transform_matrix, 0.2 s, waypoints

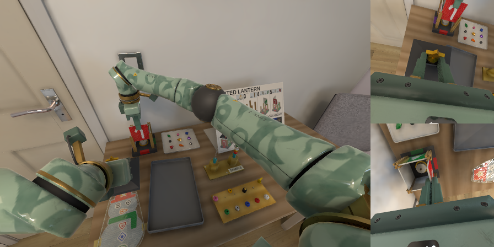R 655 -118 158, 0 0 -100, -96 28 0, 1. L 461 -4 199, 67 -20 -71, -29 -96 0, 24. Base. Head -32 38. Camera 176 -46 520, 67 -42 -62, -53 -85 0
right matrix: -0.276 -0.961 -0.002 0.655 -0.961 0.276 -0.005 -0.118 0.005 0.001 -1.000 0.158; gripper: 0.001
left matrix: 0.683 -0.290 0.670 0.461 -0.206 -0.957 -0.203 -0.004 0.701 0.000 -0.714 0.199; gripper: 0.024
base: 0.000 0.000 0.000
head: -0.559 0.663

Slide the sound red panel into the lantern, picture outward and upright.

right matrix: -0.274 -0.962 -0.001 0.654 -0.962 0.274 -0.004 -0.118 0.004 0.000 -1.000 0.124; gripper: 0.000
left matrix: 0.682 -0.290 0.671 0.461 -0.206 -0.957 -0.203 -0.004 0.701 0.000 -0.713 0.199; gripper: 0.000
